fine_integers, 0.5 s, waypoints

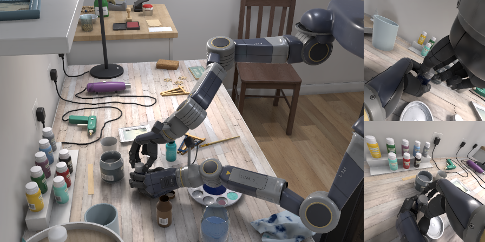R 664 -14 76, 25 23 -94, 69 -72 1, 20, tips 18 32 123, 23 70 125, 1 65 124, -10 40 62, -21 40 56. L 676 -24 36, 56 -73 -40, -81 -57 -9, 19, tips 15 -29 124, 24 -63 126, 6 -64 125, -10 -41 66, -21 -40 59. Camera 693 848 768, -14 -84 -53, -99 16 2
66446,-1403,7591,-27652,-11156,-4818,2017,1750,3223,12316,2302,6997,12550,59,6481,12368,-1016,4027,6161,-2084,3954,5591,67582,-2362,3563,20290,-11279,13860,1873,1529,-2949,12443,2402,-6277,12602,644,-6366,12524,-1016,-4052,6585,-2133,-3958,5913

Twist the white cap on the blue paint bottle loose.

66496,-1322,7555,-27620,-11158,-4837,595,2086,7757,9447,2010,3713,11133,517,4078,11104,-1007,4127,5739,-2112,4009,5242,67514,-2429,3550,20276,-11295,13855,0,2289,-7912,9402,1850,-3260,11114,444,-3797,11047,-1016,-4061,6180,-2037,-3960,5576
